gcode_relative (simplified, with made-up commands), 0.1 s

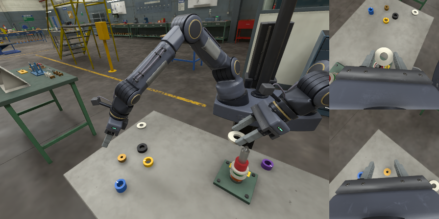R 569 -595 153, 27 -47 -84, -87 -50 0, 59. L 467 -126 220, 12 -66 -74, -98 -18 0, 53. Base. Camera 874 -189 561, -76 -35 -55, -38 92 -6

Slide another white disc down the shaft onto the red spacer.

T2 G91 G1 X2.2 Y6.9 Z-2.4 A0.0 B0.0 C0.0 S47.6
